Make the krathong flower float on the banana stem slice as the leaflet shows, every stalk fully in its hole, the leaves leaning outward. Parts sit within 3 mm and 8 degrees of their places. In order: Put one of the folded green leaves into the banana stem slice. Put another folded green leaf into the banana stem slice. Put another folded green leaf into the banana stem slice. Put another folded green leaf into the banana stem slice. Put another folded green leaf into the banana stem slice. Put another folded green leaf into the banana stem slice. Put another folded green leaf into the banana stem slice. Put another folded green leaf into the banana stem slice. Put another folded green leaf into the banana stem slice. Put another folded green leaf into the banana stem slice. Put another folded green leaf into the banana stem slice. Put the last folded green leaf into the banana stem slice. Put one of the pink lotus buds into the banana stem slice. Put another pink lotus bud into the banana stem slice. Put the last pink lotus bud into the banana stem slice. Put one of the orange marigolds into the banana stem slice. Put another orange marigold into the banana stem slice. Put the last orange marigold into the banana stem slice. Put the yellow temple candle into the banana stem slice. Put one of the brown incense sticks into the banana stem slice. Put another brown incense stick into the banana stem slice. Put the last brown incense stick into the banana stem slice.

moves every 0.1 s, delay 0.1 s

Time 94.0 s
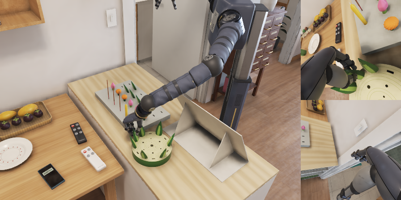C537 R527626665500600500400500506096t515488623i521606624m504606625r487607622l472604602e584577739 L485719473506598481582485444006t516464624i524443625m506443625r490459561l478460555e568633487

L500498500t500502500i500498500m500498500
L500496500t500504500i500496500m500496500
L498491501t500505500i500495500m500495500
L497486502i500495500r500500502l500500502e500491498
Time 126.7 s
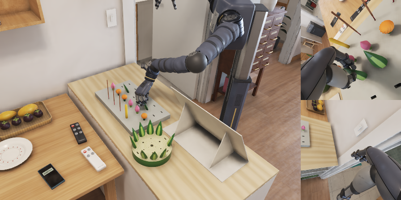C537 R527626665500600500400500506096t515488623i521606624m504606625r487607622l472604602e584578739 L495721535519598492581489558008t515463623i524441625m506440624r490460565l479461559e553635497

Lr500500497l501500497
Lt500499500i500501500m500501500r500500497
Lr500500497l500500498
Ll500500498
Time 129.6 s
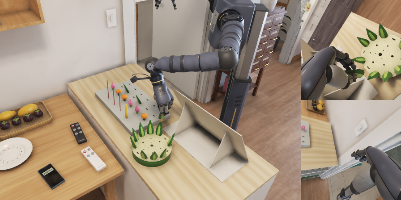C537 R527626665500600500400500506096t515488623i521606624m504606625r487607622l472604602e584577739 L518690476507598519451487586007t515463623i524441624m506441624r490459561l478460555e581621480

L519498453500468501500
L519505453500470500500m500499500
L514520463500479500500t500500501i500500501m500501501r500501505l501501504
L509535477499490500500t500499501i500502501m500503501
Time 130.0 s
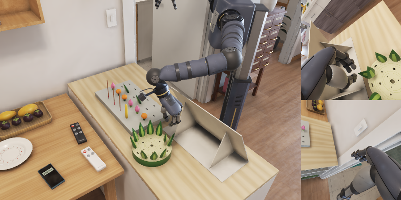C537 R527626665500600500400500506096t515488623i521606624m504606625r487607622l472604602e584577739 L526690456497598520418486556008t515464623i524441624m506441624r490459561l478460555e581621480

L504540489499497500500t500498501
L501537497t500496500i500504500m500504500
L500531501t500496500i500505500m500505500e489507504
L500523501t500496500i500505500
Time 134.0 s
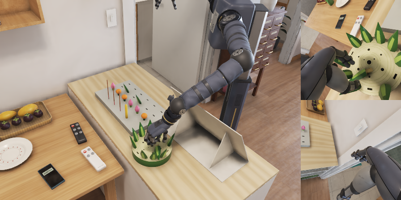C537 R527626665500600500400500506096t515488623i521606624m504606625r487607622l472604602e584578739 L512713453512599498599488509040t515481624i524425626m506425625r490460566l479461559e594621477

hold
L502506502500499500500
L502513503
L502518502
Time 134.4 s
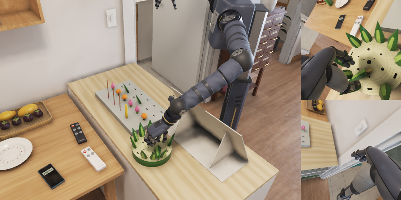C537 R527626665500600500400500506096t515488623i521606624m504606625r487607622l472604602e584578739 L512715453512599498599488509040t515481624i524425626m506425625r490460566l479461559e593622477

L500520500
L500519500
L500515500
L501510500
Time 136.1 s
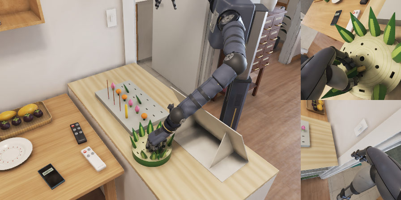C537 R527626665500600500400500506096t515488623i521606624m504606625r487607622l472604602e584578739 L513725454512599498599488509022t515472625i524436626m506435625r490460566l479461559e588626478

Lt500498500i500502500m500505500
Lt499500500m500505500
Lt500495498i499504498m500501499
Li499505499r500500498l500500498
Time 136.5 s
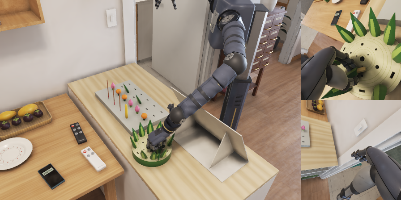C537 R527626665500600500400500506096t515488623i521606624m504606625r487607622l472604602e584578739 L512725454512599498599488509019t515473625i524438626m506438626r490460566l479461559e588626478

Lt501493499i499505499m500501499r500500497
Lt501495499l501500497
Lr500499498
hold
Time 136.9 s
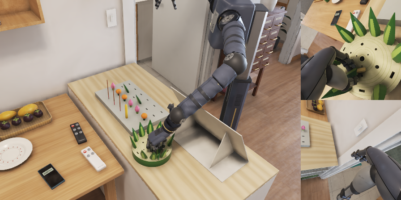C537 R527626665500600500400500506096t515488623i521606624m504606625r487607622l472604602e584578739 L513725454512599498599488509018t515471624i524439626m506437625r490460563l479461557e588626478

L500499500
L500497501
L500495502
L500493502
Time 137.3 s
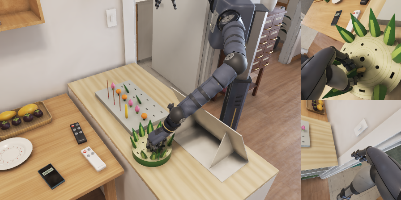C537 R527626665500600500400500506096t515488623i521606624m504606625r487607622l472604602e584578739 L512724454512599498599488509018t515471624i524439626m506437625r490459562l479461556e589625478

L501490502
L500487502
L500484502
L500481501
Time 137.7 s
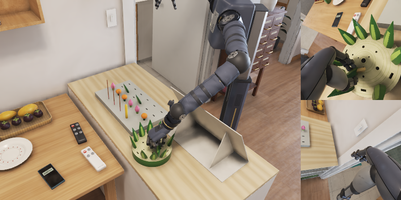C537 R527626665500600500400500506096t515488623i521606624m504606625r487607622l472604602e584578739 L513719455512599498599488509018t515471624i524439626m506437625r490459562l479461556e592623477

L500475501
L499469501
L497464506
L493462514
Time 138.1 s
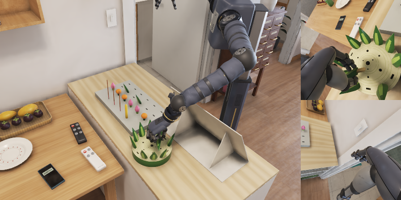C537 R527626665500600500400500506096t515488623i521606624m504606625r487607622l472604602e584578739 L512706456512599498599488509018t515471624i524439626m506437625r490459562l479461556e597619477

L486472527500501501500
L480486539
L477497545500501501500
L477502546500502502500
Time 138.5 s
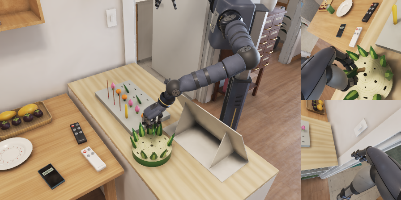C537 R527626665500600500400500506096t515488623i521606624m504606625r487607622l472604602e584578739 L504699470511599497599490508018t515471624i524439626m506437625r490459562l479461556e597618477

L480505547501502503500
L483505548501502503500
L488505549500502503500
L492505550
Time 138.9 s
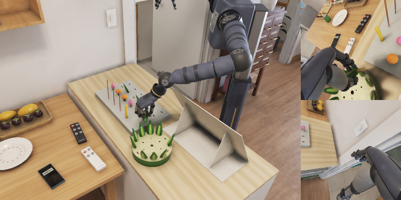C537 R527626665500600500400500506096t515488623i521606624m504606625r487607622l472604602e584578739 L497701491507600497600494505018t515471624i524439626m506437625r490459562l479461556e590621478

L495505550500501502500
L497505550500502503500e485505503
L501505551501502503500e485505504
L503504551501502503500e484507505
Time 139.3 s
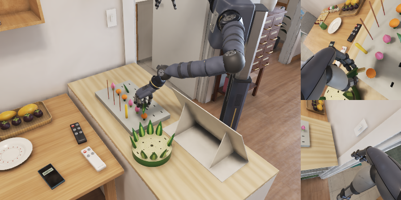C537 R527626665500600500400500506096t515488623i521606624m504606625r487607622l472604602e584578739 L495703512503600497600497503018t515471624i524439626m506437625r490459562l479461556e584624479

L506505550500502502500e483510506
L507505550500502502500e481510507
L508504550501502502500
L509504550501502503500
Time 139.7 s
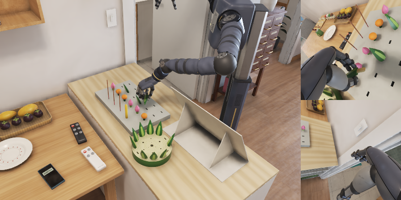C537 R527626665500600500400500506096t515488623i521606624m504606625r487607622l472604602e584578739 L498705534499600498600501500018t515471624i524439626m506437625r490459562l479461556e577628482

L511504550
L512504550500501502500
L513504549500502503500
L513504549500502503500e474519519
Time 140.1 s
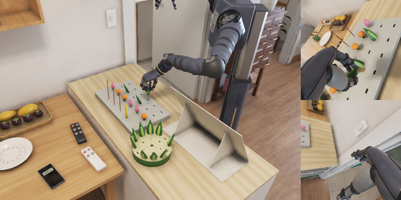C537 R527626665500600500400500506096t515488623i521606624m504606625r487607622l472604602e584578739 L502707555495600498600505498018t515471624i524439626m506437625r490459562l479461556e567636488

L514505549500502502500e472520523
L514506549500502502500e472522526
L514510547500502502500e474525530
L513515545e477527532
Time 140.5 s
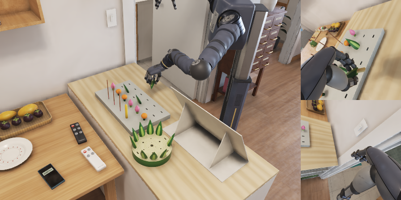C537 R527626665500600500400500506096t515488623i521606624m504606625r487607622l472604602e584578739 L508710576492600498600508495018t515471624i524439626m506437625r490459562l479461556e555645499

L510526535e485528529
L507536522500500501500e494526522
L504538510e501521514
L502535503e503515508
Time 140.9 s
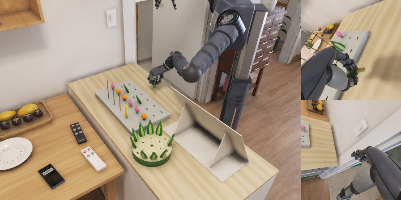C537 R527626665500600500400500506096t515488623i521606624m504606625r487607622l472604602e584577739 L511723587491600498599509495018t515471624i524439626m506437625r490459562l479461556e551656509

L500529500
L500522500
L500512500
L500504500
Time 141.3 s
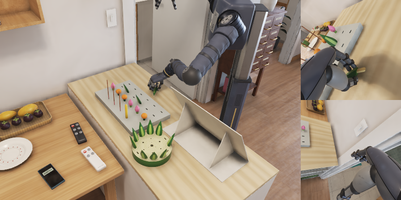C537 R527626665500600500400500506096t515488623i521606624m504606625r487607622l472604602e584578739 L511733587491600498599509495018t515471624i524439626m506437625r490459562l479461556e553660511

hold
hold
L500503500
L500506500
L500506500
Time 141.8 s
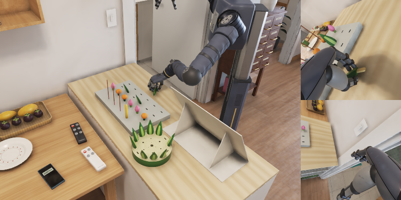C537 R527626665500600500400500506096t515488623i521606624m504606625r487607622l472604602e584578739 L511734587491600498599509495018t515471624i524439626m506437625r490459562l479461556e553661511

L500504500
L500503500
hold
hold
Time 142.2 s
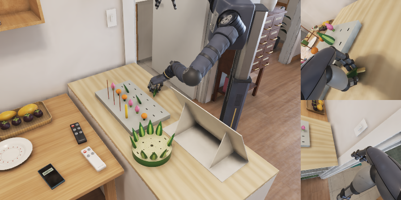C537 R527626665500600500400500506096t515488623i521606624m504606625r487607622l472604602e584578739 L511736587491600498599509495018t515471624i524439626m506437625r490459562l479461556e553662511

hold
Lt501498500i500502500
L501500499t500501500i500501500m500501500
L502500499t500502500i500499500m500498500
L503500500t500503500i500497500m500496500
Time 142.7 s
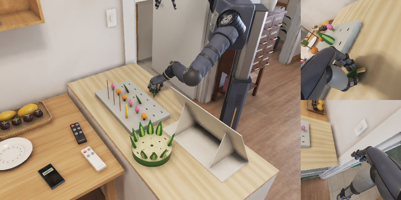C537 R527626665500600500400500506096t515488623i521606624m504606625r487607622l472604602e584578739 L511736587491600498599509495019t515473624i524438626m506438625r490459562l479461556e553662511

L503500500t500503500i500495500m500495500
Lt500507500i500489499m500492500r500500501l500500501
L502499500t500510500i500486499m500488500r500500502l500500502
Lt500508500
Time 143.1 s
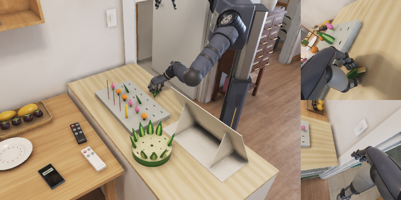C537 R527626665500600500400500506096t515488623i521606624m504606625r487607622l472604602e584578739 L512736587491600498599509495032t515478624i524431626m506430625r490459563l479461557e554662511

L501498500t500504500i500495500r500500502l500500502
L500497500r500500502
L500494500
L500491500
